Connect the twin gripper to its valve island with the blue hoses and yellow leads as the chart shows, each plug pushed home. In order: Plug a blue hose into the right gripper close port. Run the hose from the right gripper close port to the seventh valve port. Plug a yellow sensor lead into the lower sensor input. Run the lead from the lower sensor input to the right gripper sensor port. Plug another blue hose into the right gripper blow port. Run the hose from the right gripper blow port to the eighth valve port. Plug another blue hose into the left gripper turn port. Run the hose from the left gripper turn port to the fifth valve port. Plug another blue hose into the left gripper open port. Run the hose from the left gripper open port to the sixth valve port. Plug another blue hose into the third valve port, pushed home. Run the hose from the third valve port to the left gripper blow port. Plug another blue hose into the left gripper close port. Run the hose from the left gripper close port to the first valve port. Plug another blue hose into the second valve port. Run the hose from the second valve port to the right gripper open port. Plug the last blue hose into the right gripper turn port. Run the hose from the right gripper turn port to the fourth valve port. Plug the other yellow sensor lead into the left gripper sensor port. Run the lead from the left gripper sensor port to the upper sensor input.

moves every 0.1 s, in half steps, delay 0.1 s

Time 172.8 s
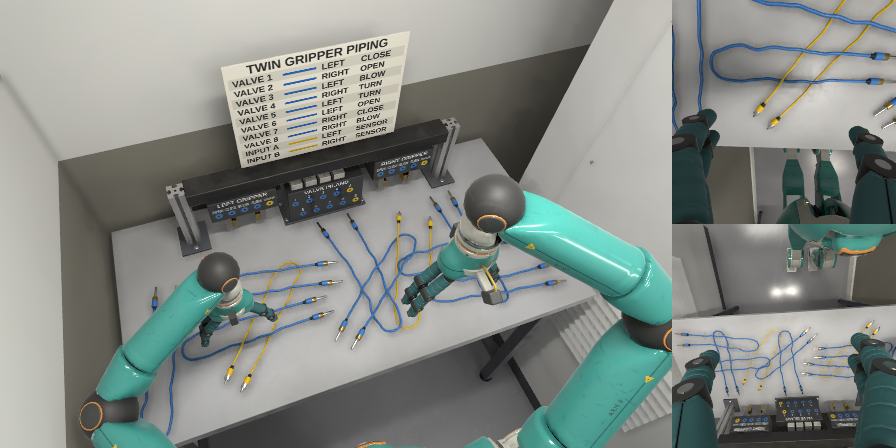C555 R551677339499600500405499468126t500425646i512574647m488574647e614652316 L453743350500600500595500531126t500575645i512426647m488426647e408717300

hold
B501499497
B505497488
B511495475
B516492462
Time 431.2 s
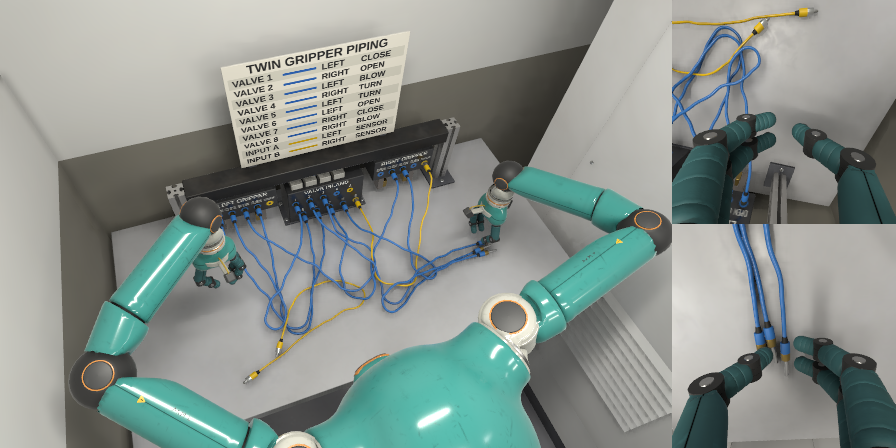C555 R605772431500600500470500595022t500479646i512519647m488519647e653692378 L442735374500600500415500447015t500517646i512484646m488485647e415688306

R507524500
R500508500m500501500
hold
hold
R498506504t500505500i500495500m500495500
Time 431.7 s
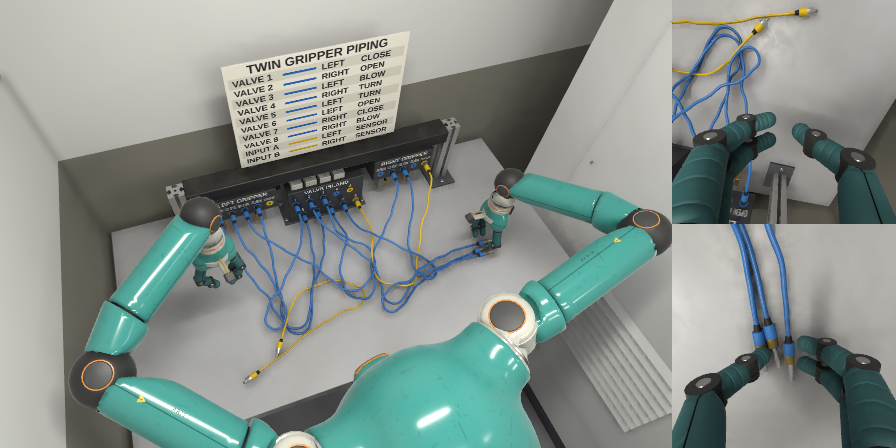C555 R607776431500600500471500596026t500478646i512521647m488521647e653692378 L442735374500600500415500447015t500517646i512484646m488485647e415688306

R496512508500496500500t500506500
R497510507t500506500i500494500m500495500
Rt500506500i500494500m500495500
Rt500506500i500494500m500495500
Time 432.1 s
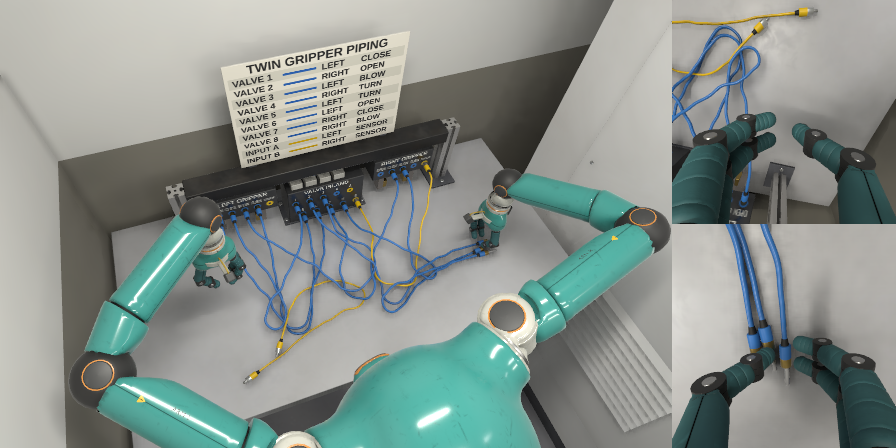C555 R606778432500600500469500595016t500483646i512516647m488517647e652692379 L442735374500600500415500447015t500517646i512484646m488485647e415688306

Rt500506500i500494500m500495500
Rt500506500i500494500m500494500
Rt500506500i500494500m500494500
Ri500495500m500494500
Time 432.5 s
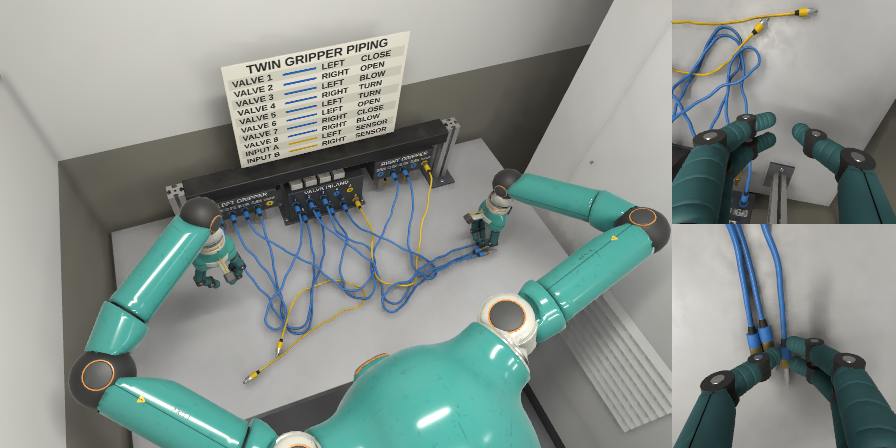C555 R606778432500600500469500595001t500491646i512509647m488510647e652692379 L442735374500600500415500447015t500517646i512484646m488485647e415688306

Rt500503499i500497499m500497499
R500504500t500512494i500490496m500491496
R500506500t500513493i500489495m500490495
R500508500t500507496i500494497m500495497
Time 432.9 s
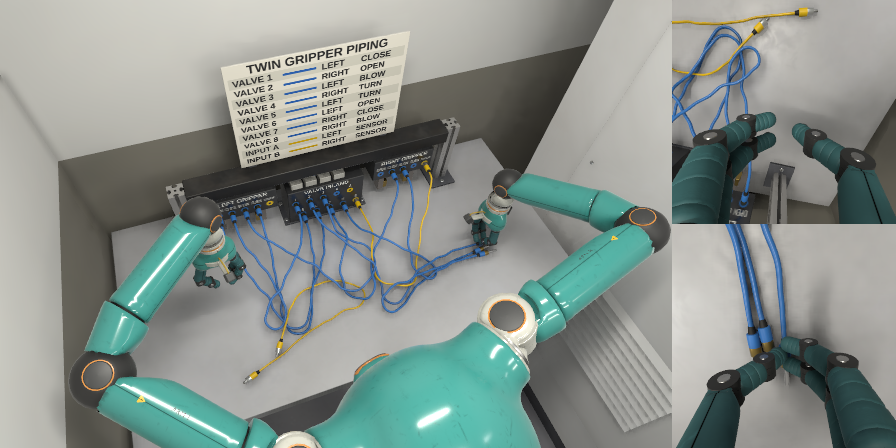C555 R606779432500600500469500595000t500497644i512504646m488504646e652692379 L442735374500600500415500447015t500517646i512484646m488485647e415688306

R500508500t500499500i500501500m500501500
R500510500t500487501i500512500m500511501
R500512500t500493501i500506501m500506502
R500514500t500487501i500512501m500515503
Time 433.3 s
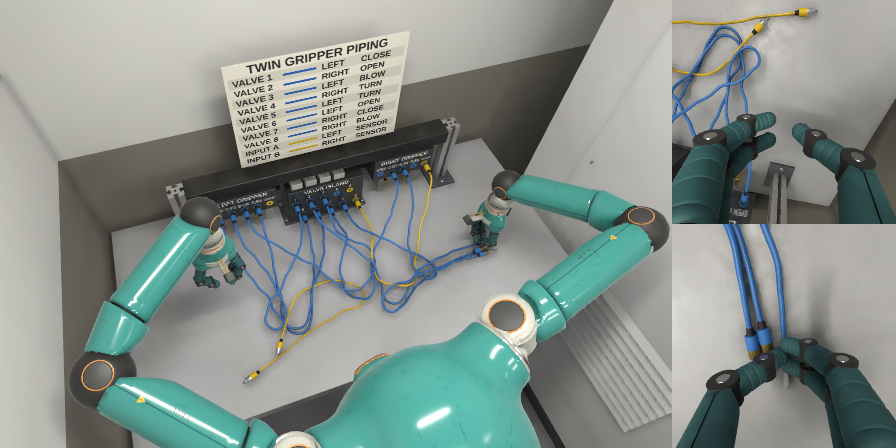C555 R606780432500600500469500595000t500494644i512506646m488504644e652692380 L442735374500600500415500447015t500517646i512484646m488485647e415688306

R500516497m500516503
Rt500492501i500506500
R500504500m500504501
Rt500498500m500499500
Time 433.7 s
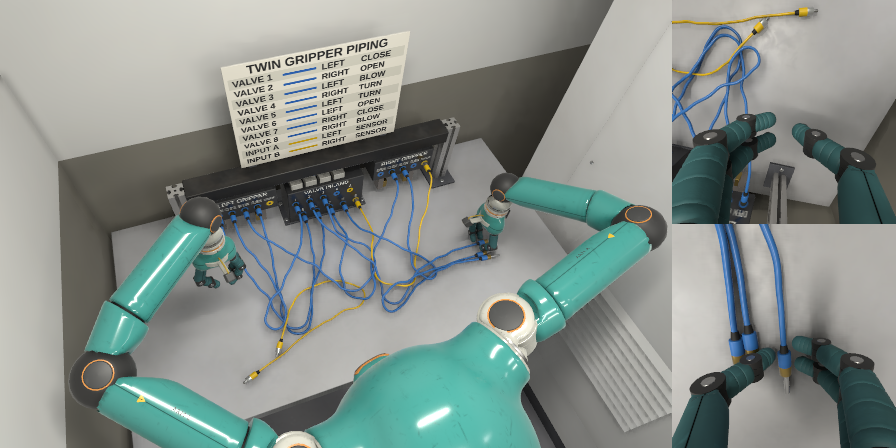C555 R606782432500600500469500595019t500482645i512517647m488520647e651692381 L442736374500600500415500447015t500517646i512484646m488485647e415688306

Rm500497500
Rt500501500
Ri500499500m500498500
R499504498500498500500
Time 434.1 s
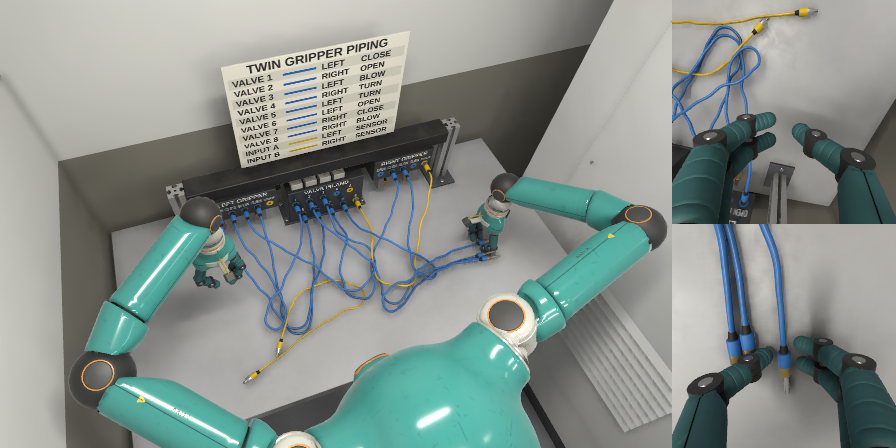C555 R606782432500600500469500595021t500480645i512518647m488518647e651692381 L442735374500600500415500447015t500517646i512484646m488485647e415688306

R499508498500496500500t500503500i500497500m500497500
R502508499t500505500i500495500m500494500
Rt500505500i500495500
Rt500505500i500495500m500495500
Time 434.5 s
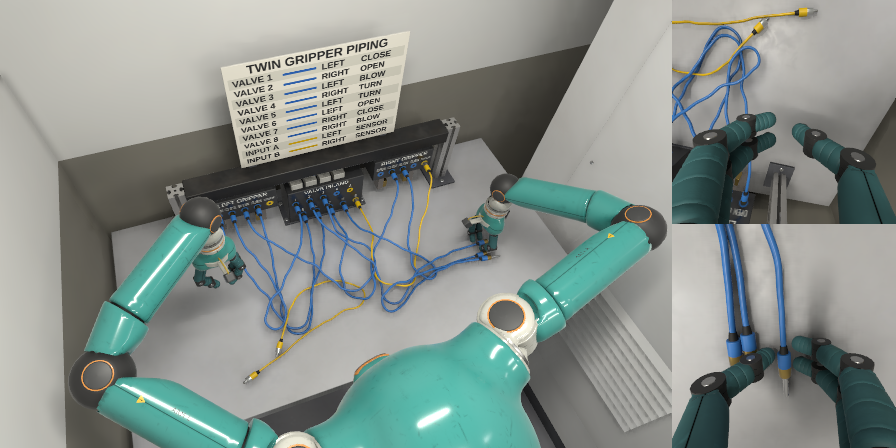C555 R606782432500600501467499595015t500483646i512515647m488516647e651692381 L442735374500600500415500447015t500517646i512484646m488485647e415688306

Rt500505500i500495500m500499500
Rt500500499i500495500
R500508500i500494500
Rt500505498i500496498m500496498
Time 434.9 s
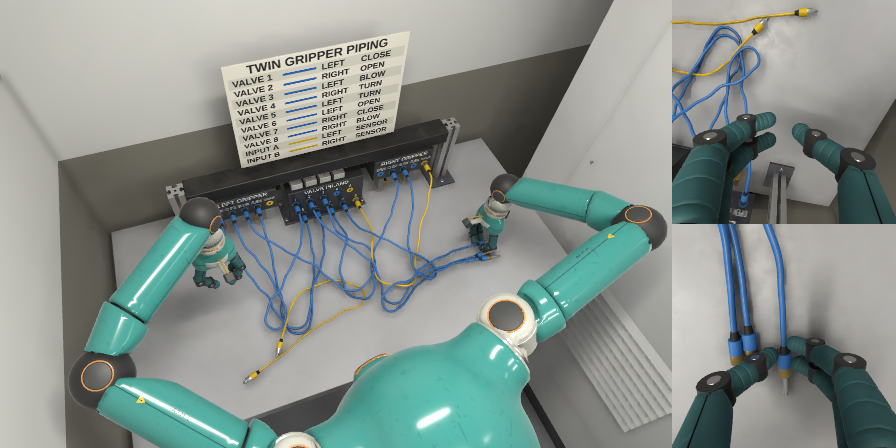C555 R606782432500600500467500595009t500486646i512511647m488514647e651692381 L442735374500600500415500447015t500517646i512484646m488485647e415688306

Rt500512496i500494497m500493497
Rt500516494i500491496m500490496
hold
Rt500515494i500490496m500489496
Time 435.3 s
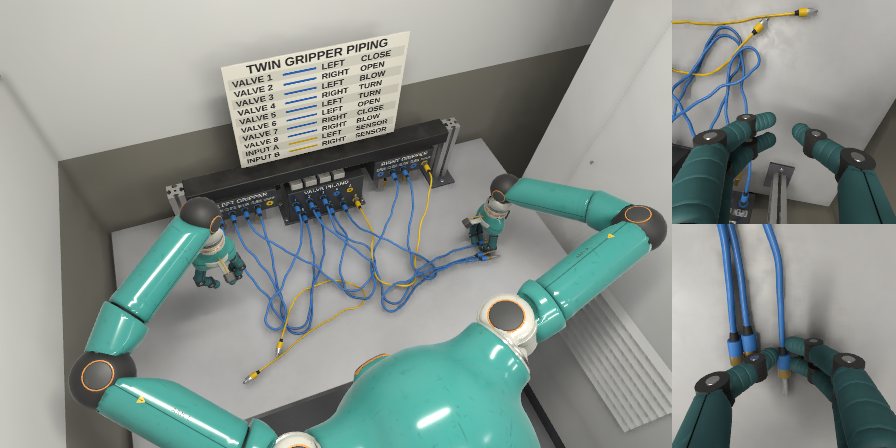C555 R606782432500600500467500595007t500487645i512509646m488512646e651692381 L442735374500600500415500447015t500517646i512484646m488485647e415688306

Rt500516494
R500504500t500516493i500489495
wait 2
R500482500
R497460500500498497500
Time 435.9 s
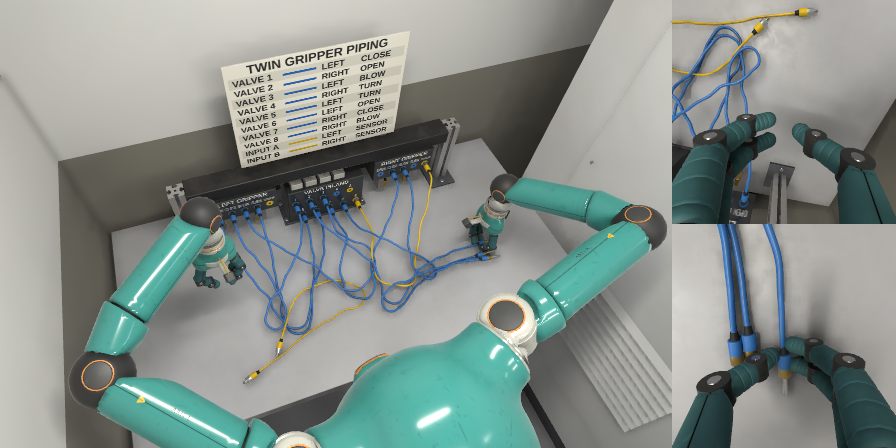C555 R606782432500600500467500595006t500487645i512509646m488512646e651692381 L442735374500600500415500447015t500517646i512484646m488485647e415688306

R483440504505488487500
R467432509510478473500
R447440515515466470500
R432456521516458474500
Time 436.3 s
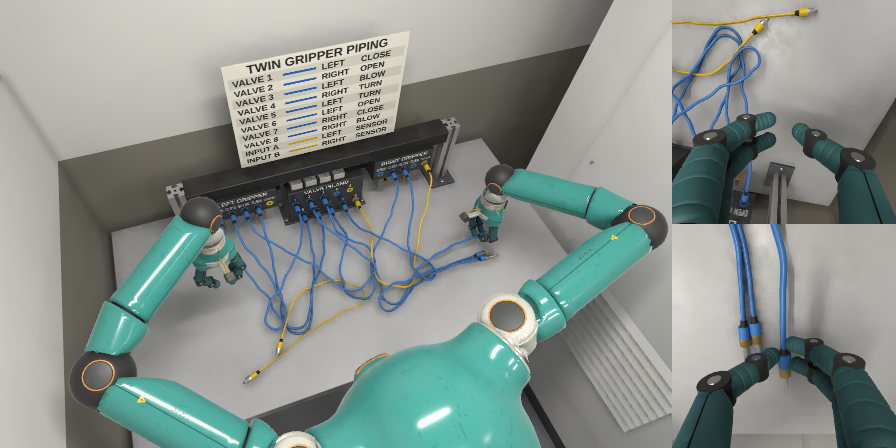C555 R603771433510599504460500591006t500488645i512509646m488513646e651692382 L442735374500600500415500447015t500517646i512484646m488485647e415688306

R426464523514452478500
R425466522513446481500
R426466520517444483500
R425464519520442486500
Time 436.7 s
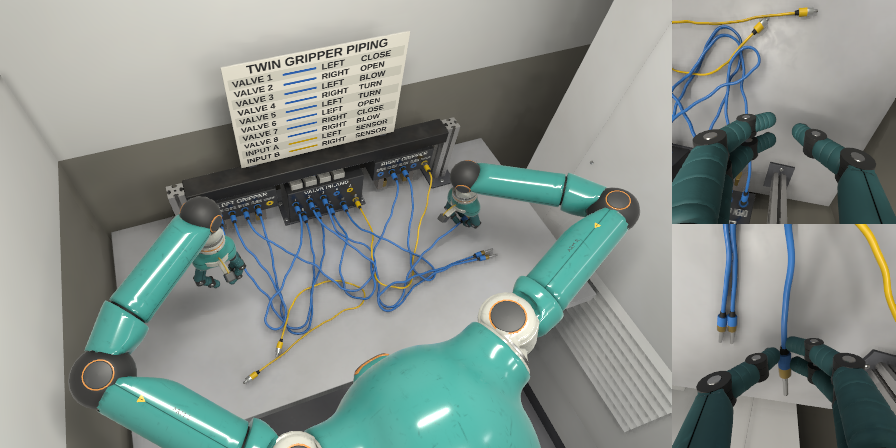C555 R588762438522595521430500572006t500488645i512509646m488513646e642693393 L442735374500600500415500447015t500517646i512484646m488485647e415688306

R426464520521440488500
R427466522520440491500
R427466522517442493500
R427466522512444496500
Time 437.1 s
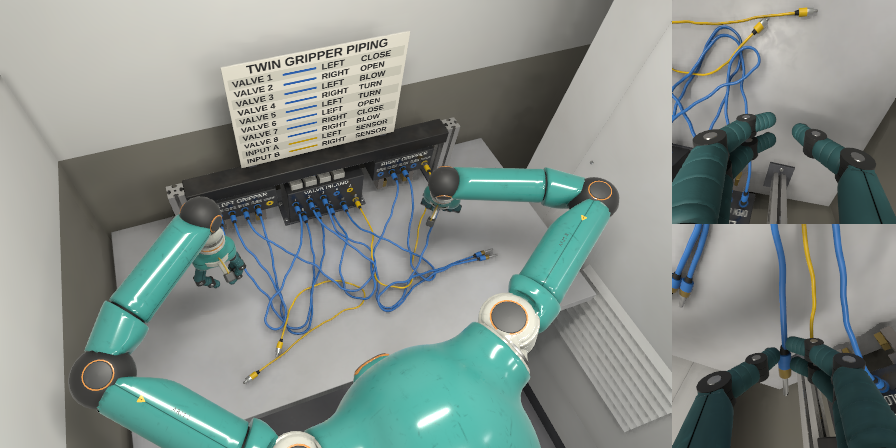C555 R571754443516588545406500535006t500488645i512509646m488513646e635693400 L442735374500600500415500447015t500517646i512484646m488485647e415688306

R429468524507448500500e483492510
R430466525501454502500e478488511
R429464524500462503500
R432466521501470502500
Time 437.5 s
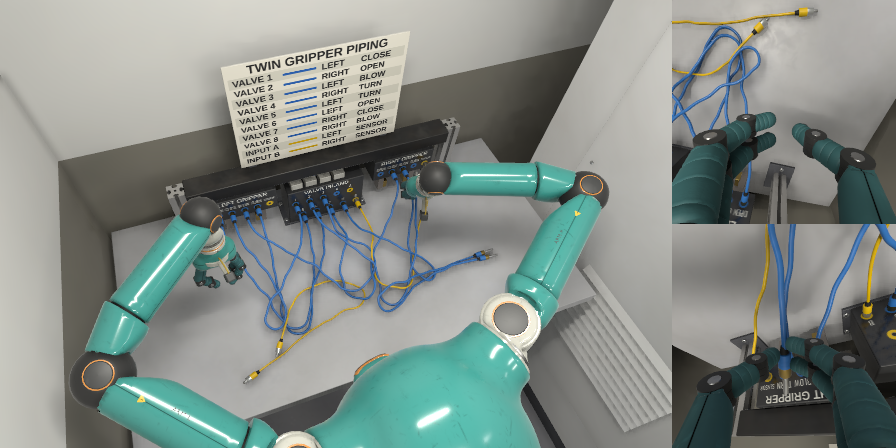C555 R553745449497585553400500493006t500488645i512509646m488513646e628692404 L442736374500600500415500447015t500517646i512484646m488485647e415688306

R445474519500482500500
R460484516497492500500
R478504511483494497500
R491524504468492493500
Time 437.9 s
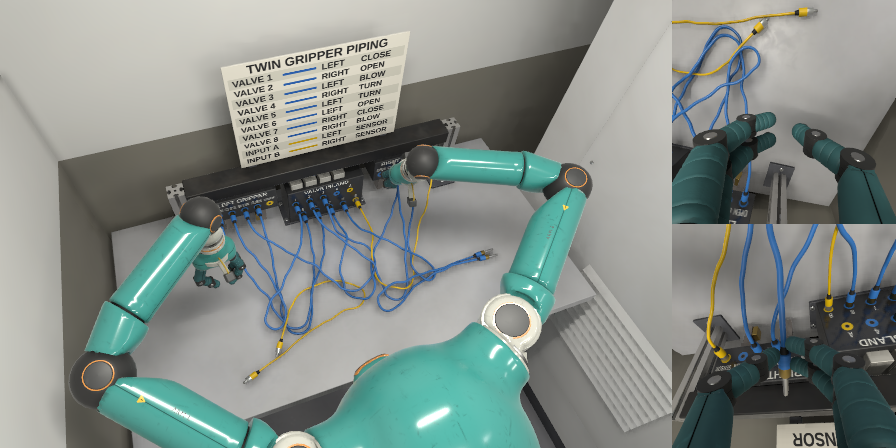C555 R543740452491585551402500482006t500488645i512509646m488513646e622691407 L442735374500600500415500447015t500517646i512484646m488485647e415688306

R496538501457490488500
R496542501452488488500
R494538502449488487500
R496532501452488488500
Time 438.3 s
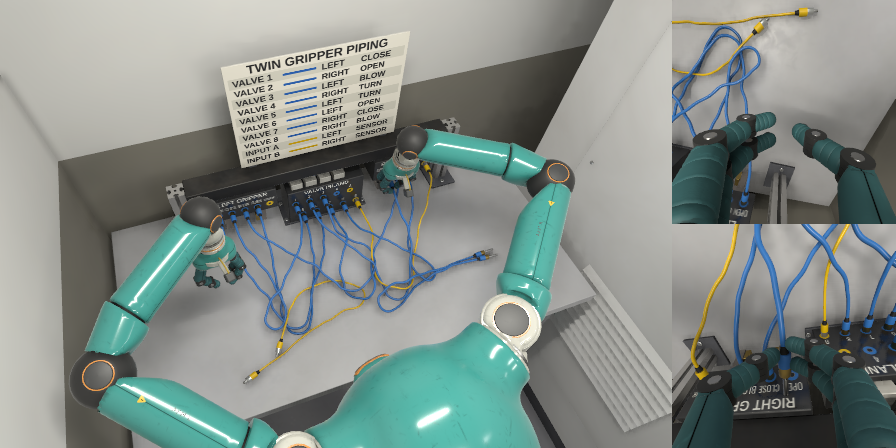C555 R541748452495597524403501474006t500488645i512509646m488513646e615693412 L442735374500600500415500447015t500517646i512484646m488485647e415688306

R497520500468492493500
hold
hold
hold
